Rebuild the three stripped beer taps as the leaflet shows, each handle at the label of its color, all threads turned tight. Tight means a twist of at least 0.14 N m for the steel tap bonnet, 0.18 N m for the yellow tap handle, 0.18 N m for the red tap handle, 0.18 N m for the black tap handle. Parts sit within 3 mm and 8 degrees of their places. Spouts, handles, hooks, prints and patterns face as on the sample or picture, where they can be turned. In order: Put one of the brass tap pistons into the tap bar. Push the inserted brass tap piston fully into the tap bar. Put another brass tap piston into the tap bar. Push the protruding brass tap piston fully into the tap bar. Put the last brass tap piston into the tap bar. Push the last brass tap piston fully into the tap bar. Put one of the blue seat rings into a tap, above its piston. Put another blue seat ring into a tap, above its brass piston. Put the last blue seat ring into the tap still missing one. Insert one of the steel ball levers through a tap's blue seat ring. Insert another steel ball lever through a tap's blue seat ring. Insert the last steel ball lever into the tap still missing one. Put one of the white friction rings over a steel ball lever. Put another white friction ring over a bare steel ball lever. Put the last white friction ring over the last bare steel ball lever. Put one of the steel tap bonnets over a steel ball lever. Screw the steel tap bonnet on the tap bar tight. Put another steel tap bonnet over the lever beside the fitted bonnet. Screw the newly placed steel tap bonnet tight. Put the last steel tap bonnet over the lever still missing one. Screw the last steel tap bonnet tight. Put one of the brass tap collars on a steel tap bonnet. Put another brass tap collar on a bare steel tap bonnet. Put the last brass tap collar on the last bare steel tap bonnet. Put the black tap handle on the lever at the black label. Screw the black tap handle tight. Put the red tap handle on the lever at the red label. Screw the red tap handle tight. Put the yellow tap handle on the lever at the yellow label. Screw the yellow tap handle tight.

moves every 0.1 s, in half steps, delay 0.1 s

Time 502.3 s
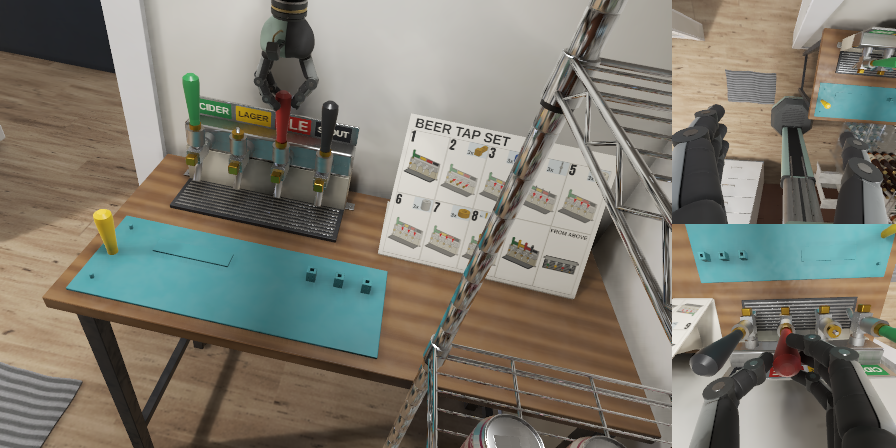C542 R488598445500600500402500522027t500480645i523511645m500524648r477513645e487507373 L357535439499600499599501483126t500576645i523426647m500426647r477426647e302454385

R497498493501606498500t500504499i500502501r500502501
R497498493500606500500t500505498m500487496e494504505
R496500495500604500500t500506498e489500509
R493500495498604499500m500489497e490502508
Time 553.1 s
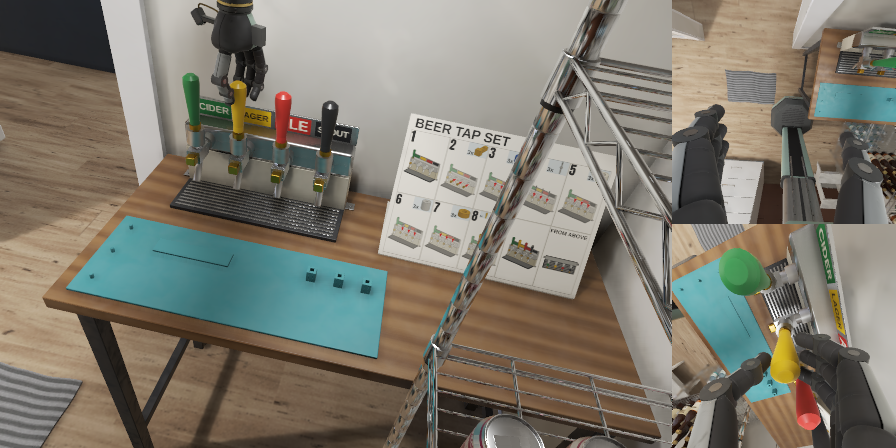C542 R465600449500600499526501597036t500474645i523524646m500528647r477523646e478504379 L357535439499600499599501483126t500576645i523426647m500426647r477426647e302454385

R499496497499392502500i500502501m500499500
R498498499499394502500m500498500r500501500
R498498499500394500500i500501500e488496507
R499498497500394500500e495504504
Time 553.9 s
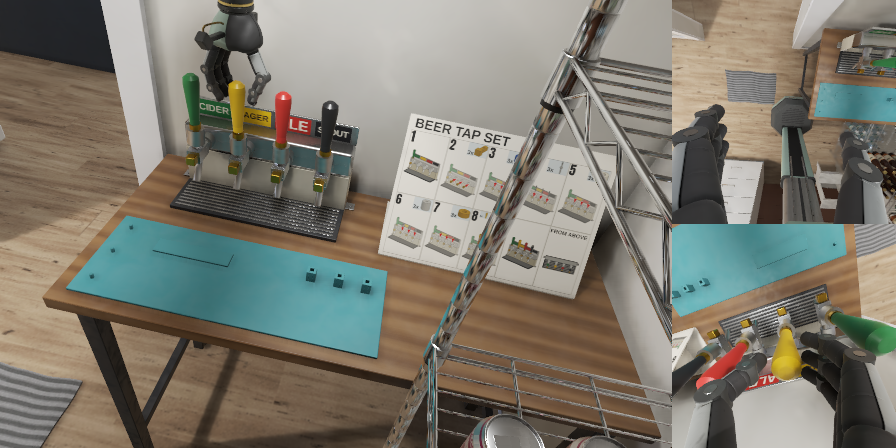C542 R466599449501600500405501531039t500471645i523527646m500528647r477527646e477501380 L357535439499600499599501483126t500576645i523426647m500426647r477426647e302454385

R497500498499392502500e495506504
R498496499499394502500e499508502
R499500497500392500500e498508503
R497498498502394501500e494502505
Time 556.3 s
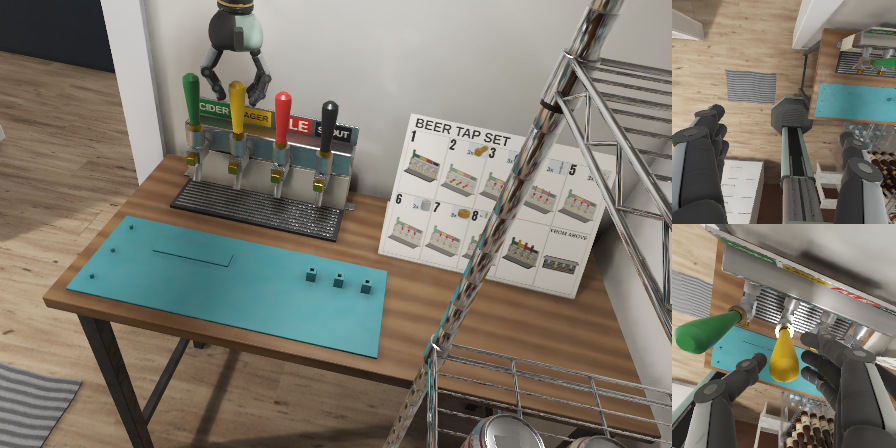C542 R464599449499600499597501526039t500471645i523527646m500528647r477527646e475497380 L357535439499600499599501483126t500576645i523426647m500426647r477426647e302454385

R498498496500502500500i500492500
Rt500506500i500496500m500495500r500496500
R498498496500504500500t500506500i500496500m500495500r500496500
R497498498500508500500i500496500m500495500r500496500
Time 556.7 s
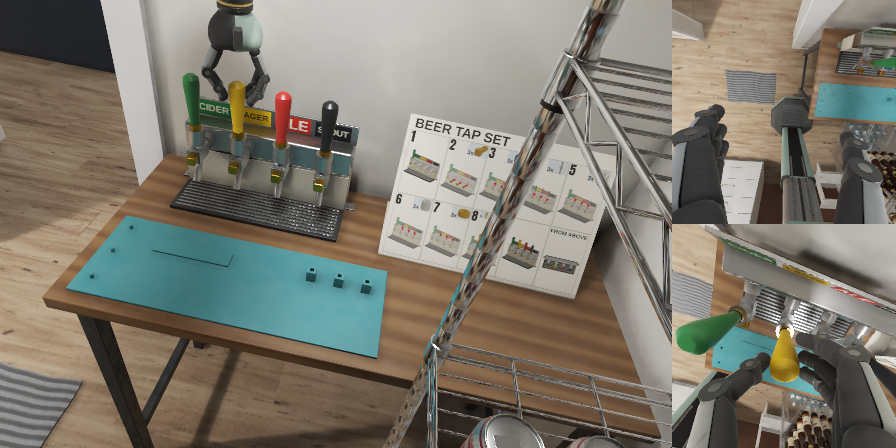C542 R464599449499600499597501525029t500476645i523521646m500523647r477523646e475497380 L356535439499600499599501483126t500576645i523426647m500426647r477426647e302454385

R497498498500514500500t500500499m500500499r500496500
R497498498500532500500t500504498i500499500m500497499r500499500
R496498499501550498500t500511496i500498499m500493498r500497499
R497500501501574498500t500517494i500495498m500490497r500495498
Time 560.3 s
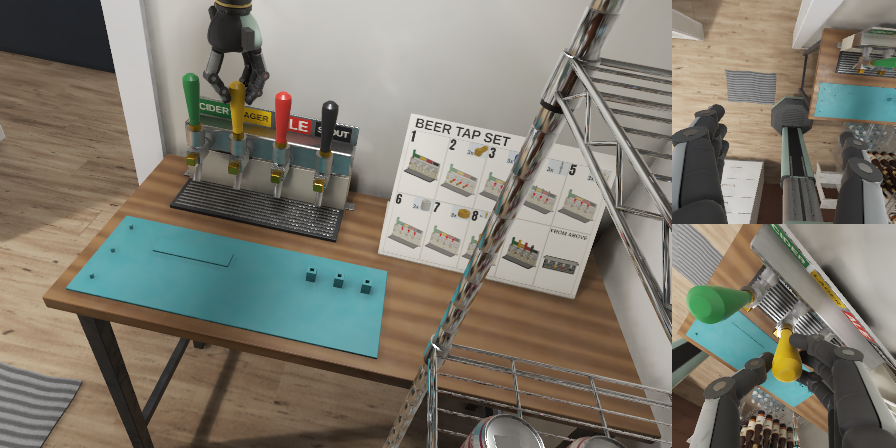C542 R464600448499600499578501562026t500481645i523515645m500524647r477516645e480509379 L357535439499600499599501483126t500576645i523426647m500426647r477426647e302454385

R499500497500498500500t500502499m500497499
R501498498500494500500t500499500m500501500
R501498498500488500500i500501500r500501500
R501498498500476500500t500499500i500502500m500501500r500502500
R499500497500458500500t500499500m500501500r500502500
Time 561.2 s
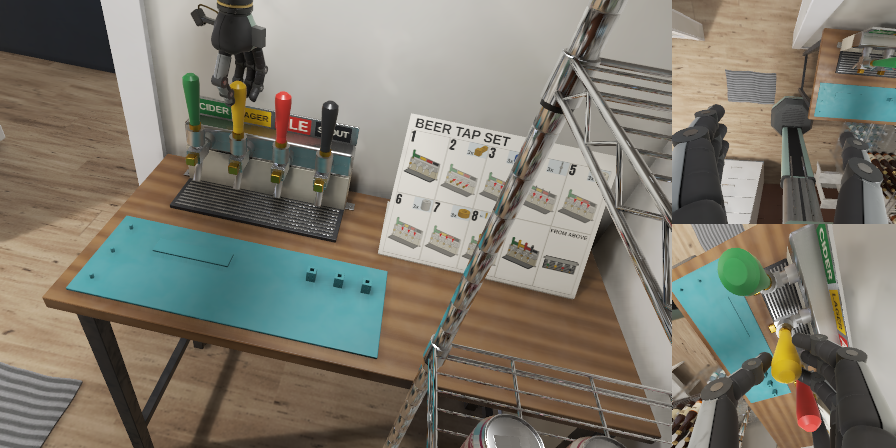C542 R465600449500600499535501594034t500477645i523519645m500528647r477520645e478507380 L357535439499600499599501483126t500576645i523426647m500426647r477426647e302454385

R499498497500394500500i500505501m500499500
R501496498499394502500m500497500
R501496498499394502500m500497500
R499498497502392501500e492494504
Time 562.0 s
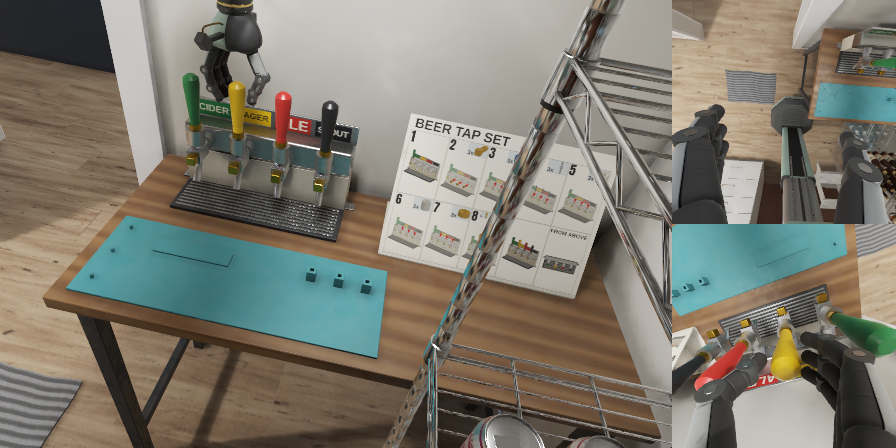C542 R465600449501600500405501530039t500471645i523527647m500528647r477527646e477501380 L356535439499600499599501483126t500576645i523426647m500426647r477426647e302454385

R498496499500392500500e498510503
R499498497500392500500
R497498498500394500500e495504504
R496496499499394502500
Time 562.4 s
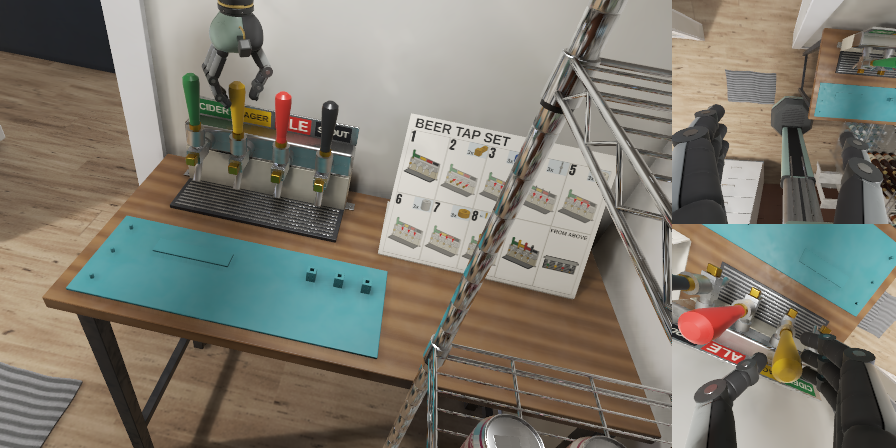C542 R465600450501600501418501443039t500471645i523527647m500528647r477527646e477501379 L357535439499600499599501483126t500576645i523426647m500426647r477426647e302454385

R497498498499394502500e494506505
R497498498502392501500e497508505
R499500494500392500500e498508503
R497498498500392500500
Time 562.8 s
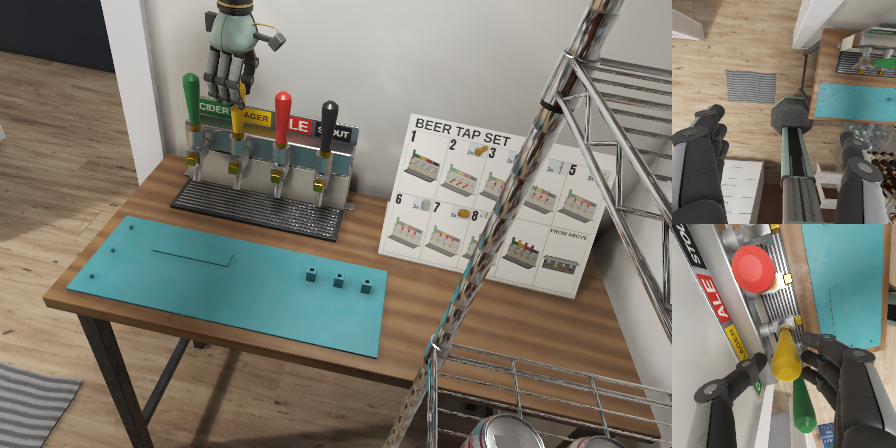C542 R465600450500600501473501404039t500471645i523527647m500528647r477527646e477501379 L356535439499600499599501483126t500576645i523426647m500426647r477426647e302454385

R497498498500394500500e491502506
R498496496500394500500e498510503
R499498494499394502500
R498498496499392502500e491504506
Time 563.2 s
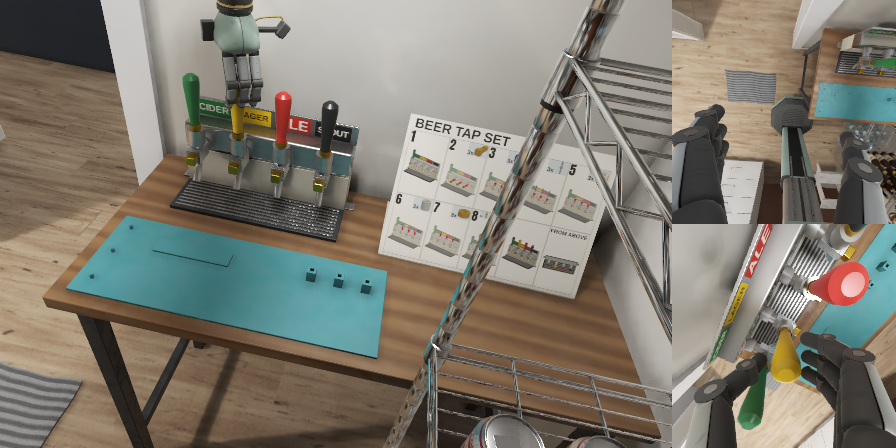C542 R465600449499600501560501420039t500471645i523527647m500528647r477527646e477501379 L356535439499600499599501483126t500576645i523426647m500426647r477426647e302454385

R498498496500394500500
R499500494500396500500e494506505
R498496496500392500500
R499498494499400502500
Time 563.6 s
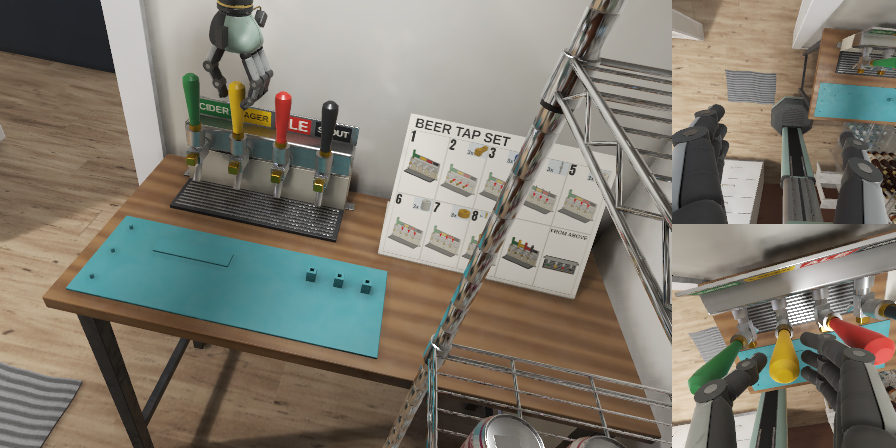C542 R464600449499600500599501488039t500471645i523527647m500528647r477527646e477500380 L356535439499600499599501483126t500576645i523426647m500426647r477426647e302454385

R498496496499438502500
R499498497500480500500
R499498497
hold
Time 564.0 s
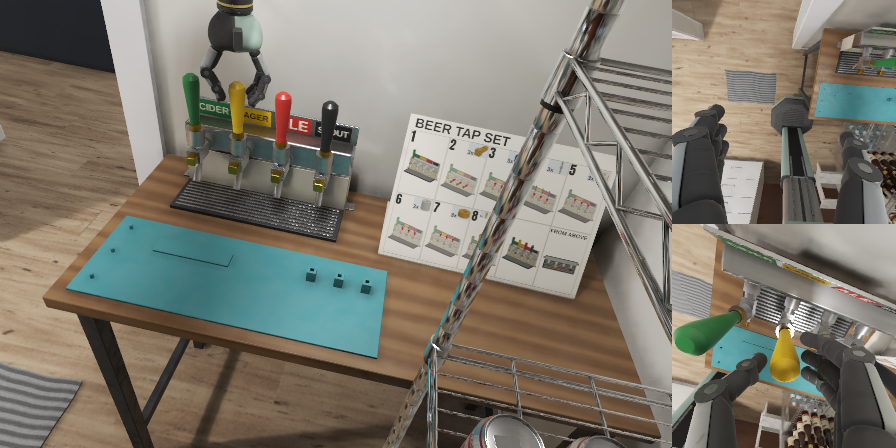C542 R464600449499600499597501526039t500471645i523527647m500528647r477527646e476499380 L356535439499600499599501483126t500576645i523426647m500426647r477426647e302454385

Rt500502500i500498500m500498500r500499500
Rt500506500i500495500m500494500r500496500
R497498498
R497498498500502500500t500506500i500495500m500494500r500496500
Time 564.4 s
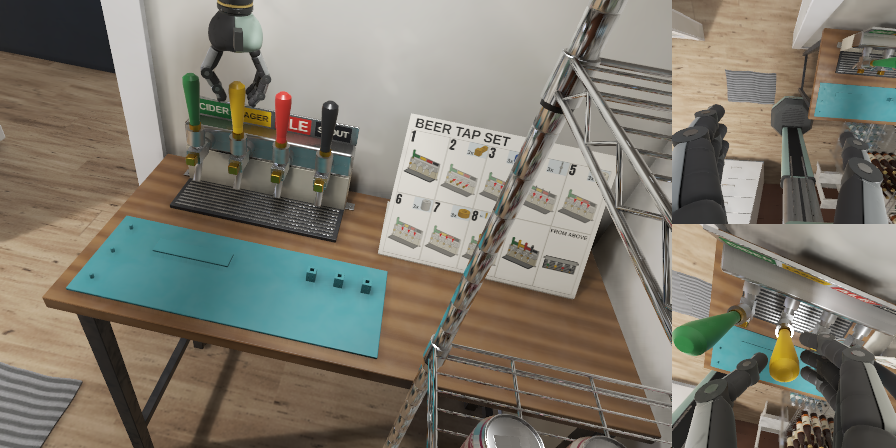C542 R464600449499600499597501525033t500474645i523524647m500525647r477525646e476499380 L357535439499600499599501483126t500576645i523426647m500426647r477426647e302454385

R497498498500504500500t500506500i500495500m500494500r500496501
R498498496500508500500t500502500i500495500m500499500r500496501
R498498496500514500500t500500499r500495500
R497498498500530500500t500507498i500498499m500495498r500498499
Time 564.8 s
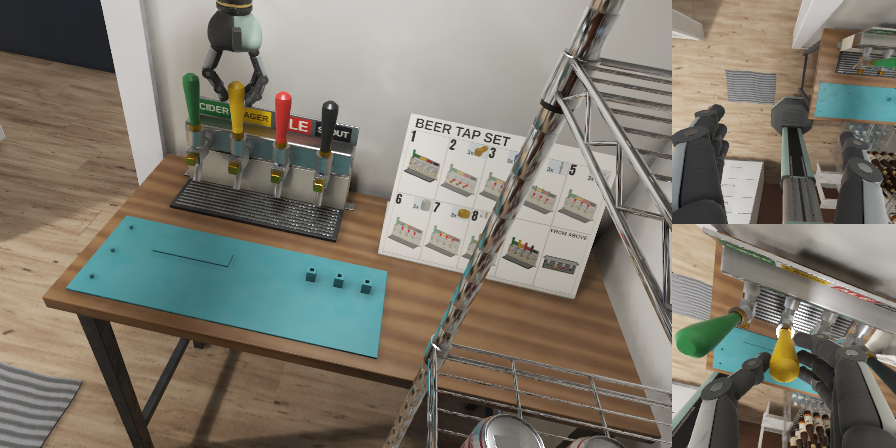C542 R464600449499600499597501522027t500477646i523519647m500522648r477521647e476499380 L356535439499600499599501483126t500576645i523426647m500426647r477426647e302454385

R497498498501550498500t500513495i500496498m500491497r500496498
R497498501501576498500t500518493i500494497m500488496r500494497
R497498501500596500500t500516494i500495498m500487496r500495498
R500498500500604500500i500496499m500484496
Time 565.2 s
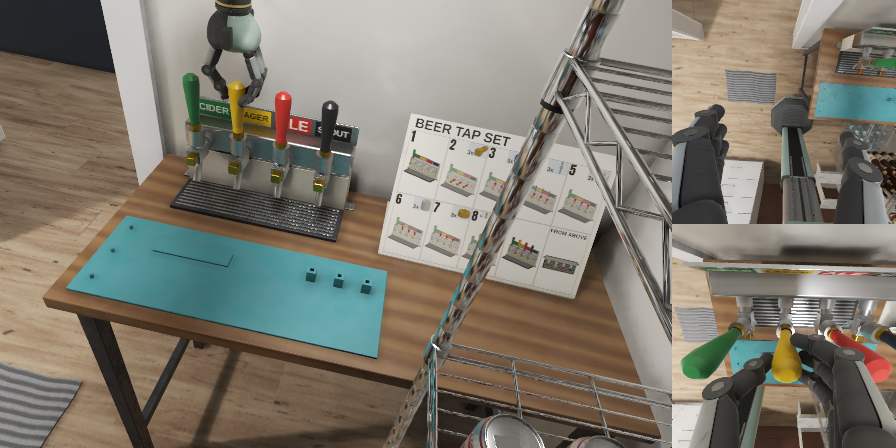C542 R464600449499600500599501485025t500481644i523515645m500524647r477516645e477501380 L357535439499600499599501483126t500576645i523426647m500426647r477426647e302454385

R500498500501608498500t500513495m500483495
R500498500501606498500t500511496
R500498500501606498500t500510496m500485496e498514503
R501498498501606498500t500509497i500501501m500486497r500500501
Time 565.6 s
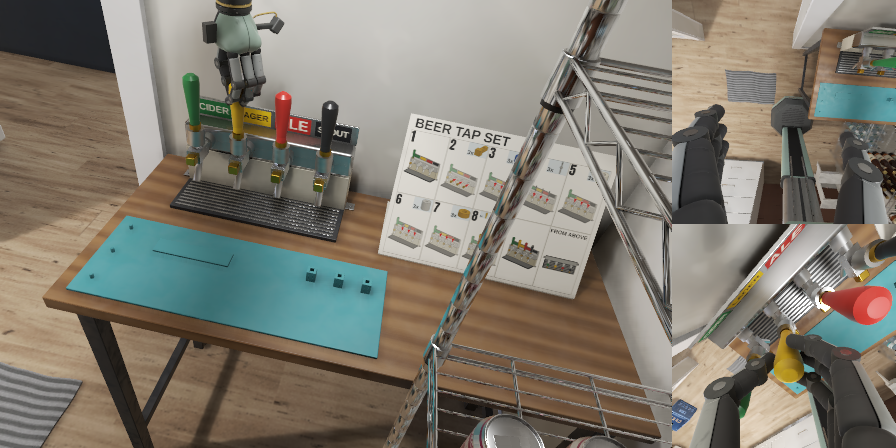C542 R464600450499600500550501413025t500483644i523511644m500525647r477513644e478507380 L357535439499600499599501483126t500576645i523426647m500426647r477426647e302454385

R501498498501604498500t500508498i500502501r500501501e496504502
R504498498502604501500t500507498e496498502
R502498497502604501500i500502501m500487497r500502500e496498502
R502498497501608498500t500505498i500502501m500488497
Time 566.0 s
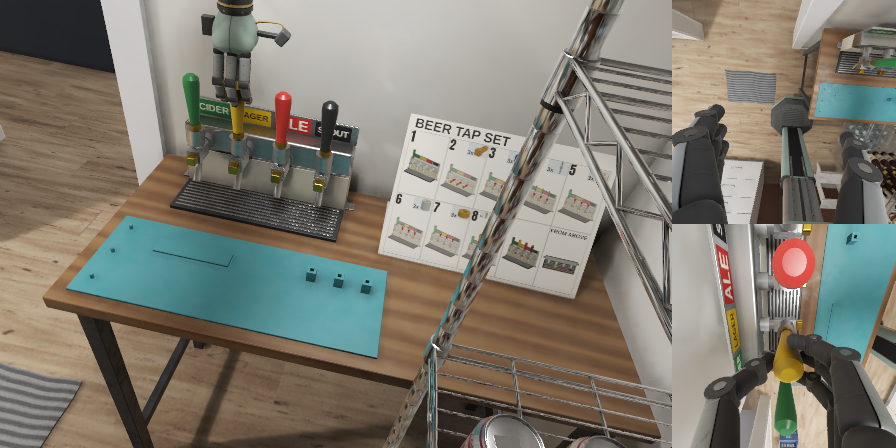C542 R465600450500600501474501404025t500482645i523513645m500525648r477514645e479507379 L356535439499600499599501483126t500576645i523426647m500426647r477426647e302454385

R502498497501606498500t500504499i500502501m500489498r500502501e490504508
R502500497501608498500i500502501r500502501e492496504
R501498496501606498500t500503499e491500506
R500500493500608500500i500502500m500490497r500501500e495504504
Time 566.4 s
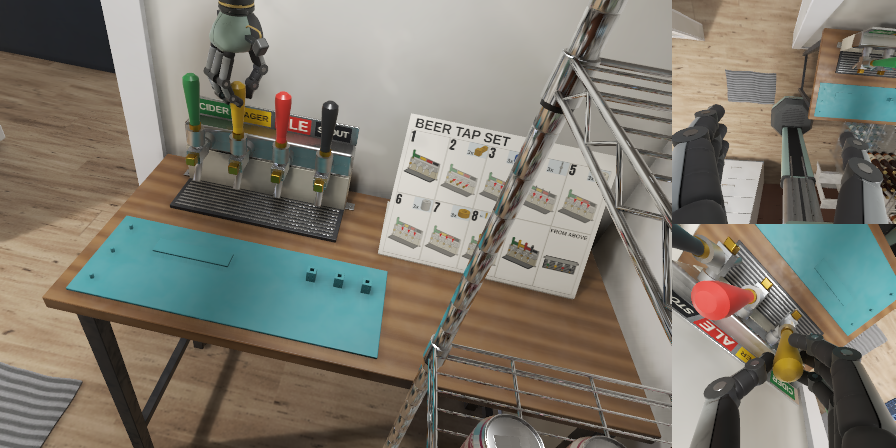C542 R466600450501600501418501443026t500481645i523514646m500525648r477516646e479507379 L357535439499600499599501483126t500576645i523426647m500426647r477426647e302454385

R502500494500608500500t500503499r500502500e496502502
R502500494501608498500t500503499m500491498e491500506
R499500494501606498500t500504498m500489497
R497498493500606500500t500507498i500499500m500488497r500499500e494506505
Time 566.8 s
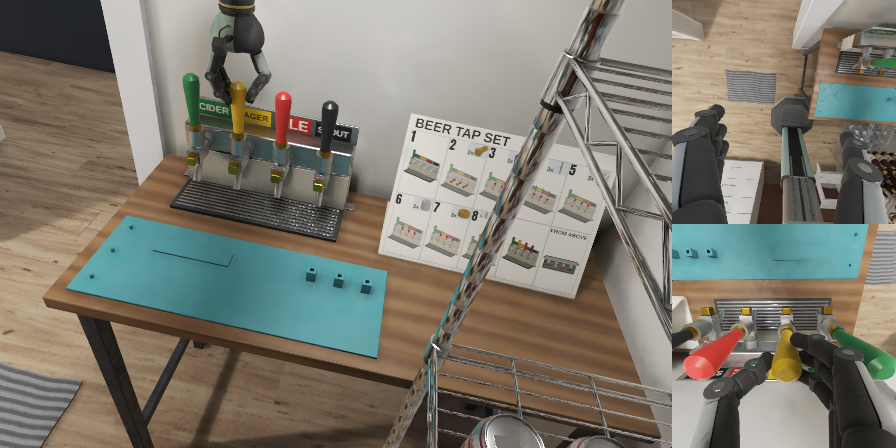C542 R466600449501600500404501529026t500480645i523516646m500524647r477518646e479507379 L356535439499600499599501483126t500576645i523426647m500426647r477426647e302454385

R497500493500608500500t500509497i500498500r500497500e491498506
R497498493501606498500t500511496i500497499m500487496r500496499
R497498493501606498500e491500506
R496500495500606500500t500509497m500488497r500499499
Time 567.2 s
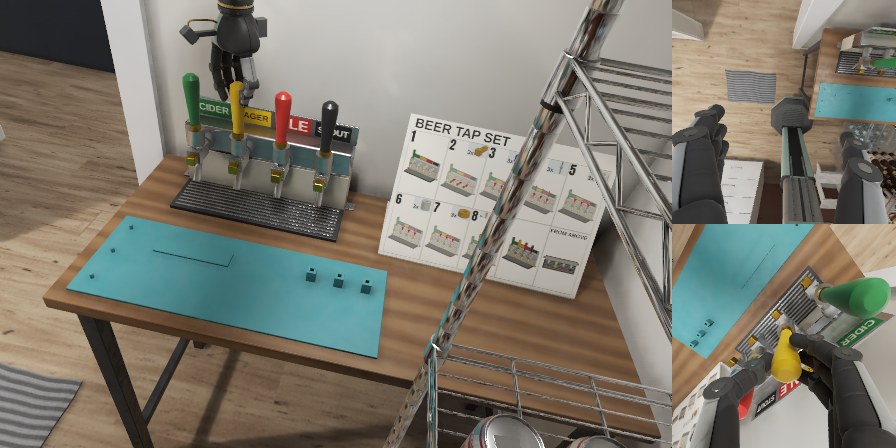C542 R465600448501600500455501589025t500481645i523514645m500523647r477515645e479506379 L356535439499600499599501483126t500576645i523426647m500426647r477426647e302454385

R495498497500606500500t500508498m500488497e491502506
R495498497500608500500r500501500e490504508
R495498497499606497500t500507498i500500501m500487497e491502506
R495500497501606498500m500489497
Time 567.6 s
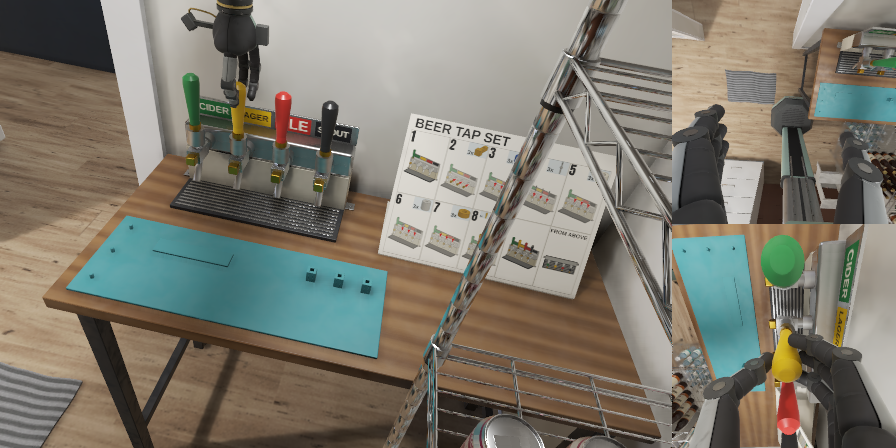C542 R465600448500600499532501595025t500481645i523513645m500524647r477515645e479507379 L356535439499600499599501483126t500576645i523426647m500426647r477426647e302454385

R496500499500598500500t500506498i500501500r500501501
R498498499500562500500i500501500
R498500496500524500500t500505498m500490497
Ri500501500r500501500
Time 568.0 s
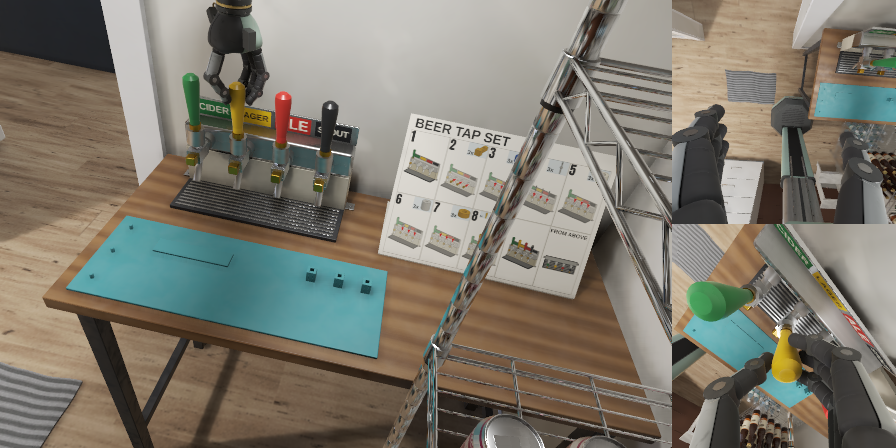C542 R464600449499600499578501562025t500481645i523514645m500524648r477516646e480510379 L357535439499600499599501483126t500576645i523426647m500426647r477426647e302454385

Rt500504499i500501500
R499498497t500503499m500493498
R499498497500498500500t500501500m500497500e488492507
Rt500500499m500501500e488492507
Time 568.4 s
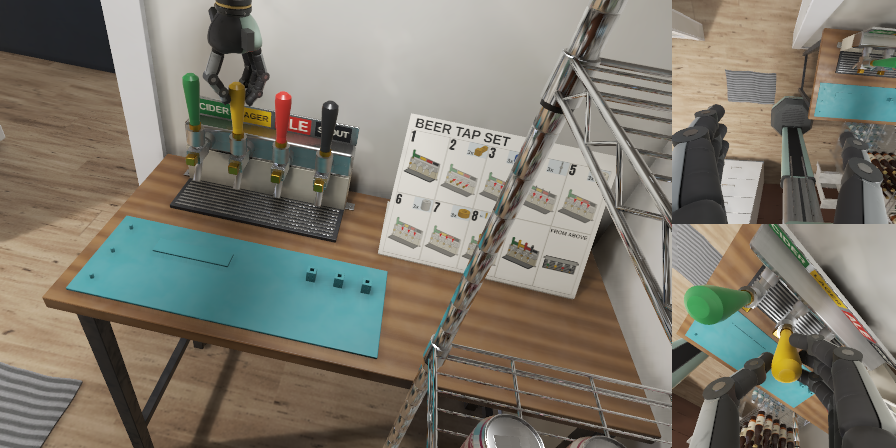C542 R464600449499600499579501562026t500480645i523515645m500524647r477517646e479509379 L357535439499600499599501483126t500576645i523426647m500426647r477426647e302454385

R499498497500494500500t500499500
R501498498500488500500i500501500m500501500r500501500
R501498498500476500500t500499500i500502500m500501500r500502500
R501498498500458500500t500497500i500504500m500503500r500504500
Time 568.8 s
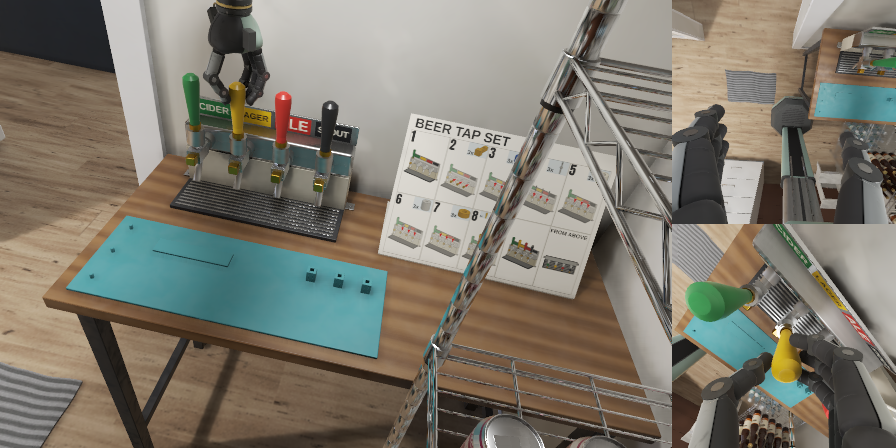C542 R464600449499600499575501566029t500479645i523515645m500525648r477517646e479508379 L356535439499600499599501483126t500576645i523426647m500426647r477426647e302454385

R501498498500430500500t500492500i500509501m500506500r500507501
R499498497500406500500i500510501m500505499r500508501
R499498497500396500500m500502499
R499498497500394500500m500499499r500504500e484478506
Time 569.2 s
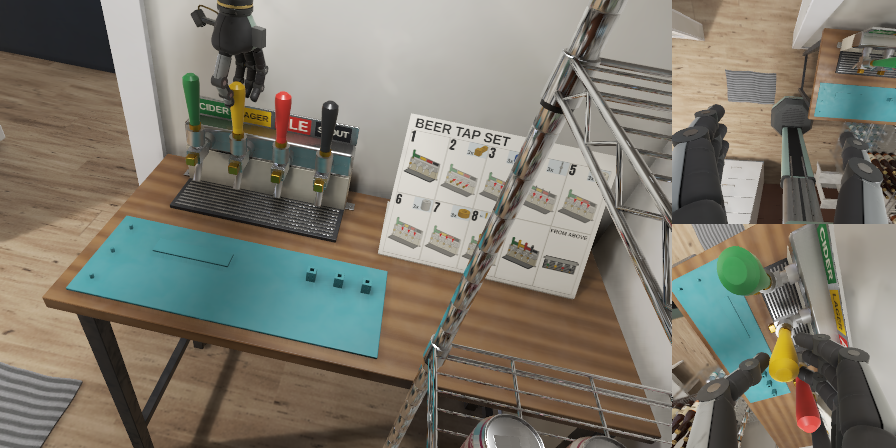C542 R465600449500600499525501597040t500473645i523524646m500530647r477524646e478505380 L357535439499600499599501483126t500576645i523426647m500426647r477426647e302454385

R501496498499394502500m500497500
R499498497499394502500e489492505
R499498497501392503500i500501500
R501498498500394500500e496502502
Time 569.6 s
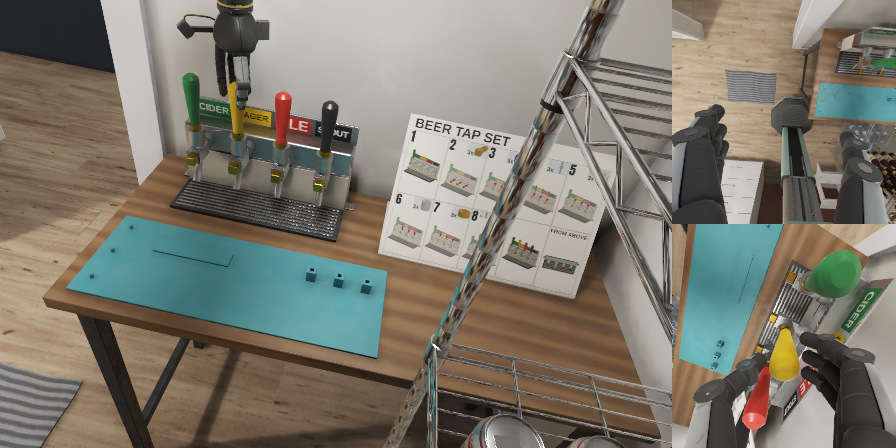C542 R465600449501600499447501585039t500471645i523527646m500528647r477527646e477501380 L356535439499600499599501483126t500576645i523426647m500426647r477426647e302454385

R501498498500394500500
R499500497500392500500e494506505
R498496499500392500500e494506505
R498498499499394502500e495506504
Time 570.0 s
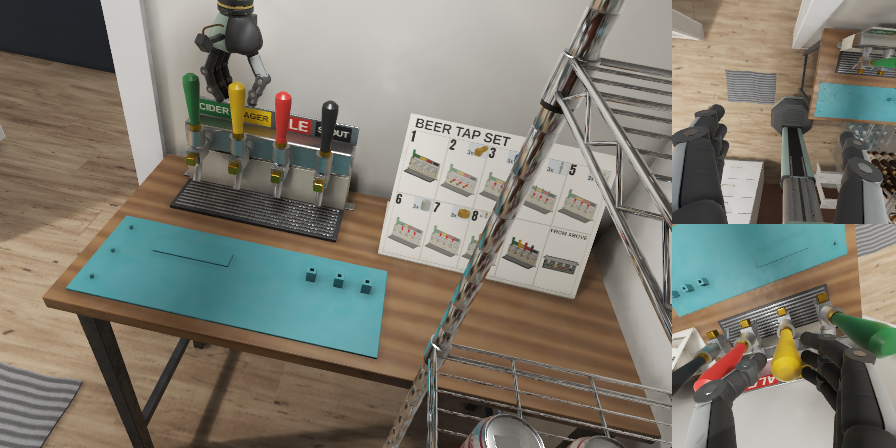C542 R465600449501600500402501521039t500471645i523527646m500527647r477527646e477501380 L357535439499600499599501483126t500576645i523426647m500426647r477426647e302454385

R497498501499392502500e495506504
R497498498500392500500e494506505
R497498498500392500500e495506504
R497498498500392500500e495504504
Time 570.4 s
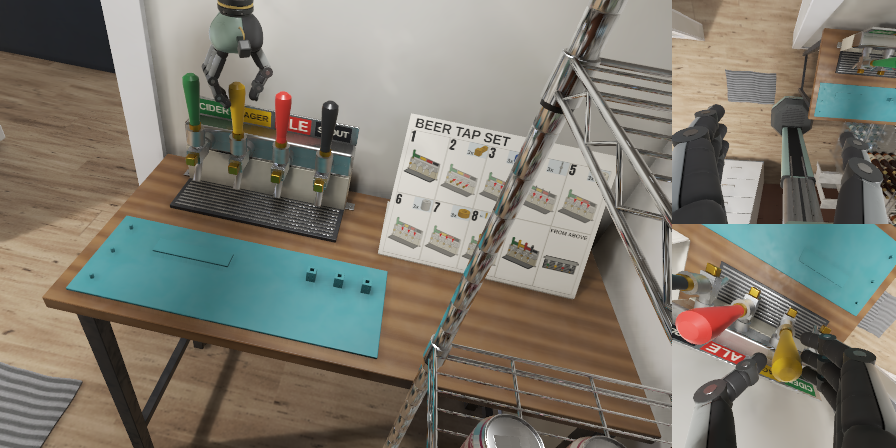C542 R465600450501600501412501452039t500471645i523527646m500527647r477527646e477501380 L357535439499600499599501483126t500576645i523426647m500426647r477426647e302454385

R497498498500392500500e494506505
R497498498499392502500e495506504
R498498496499392502500
R498498496500394500500e495502504
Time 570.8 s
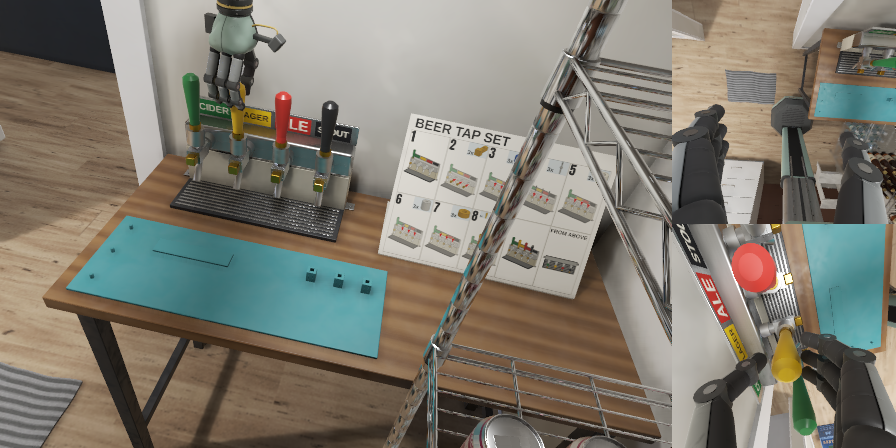C542 R465600450500600501474501403039t500471645i523527646m500527647r477527646e477502380 L356535439499600499599501483126t500576645i523426647m500426647r477426647e302454385

R497498498500392500500e498512503
R498500496499394502500
R498498496499392502500e492502504
R498496496502394501500
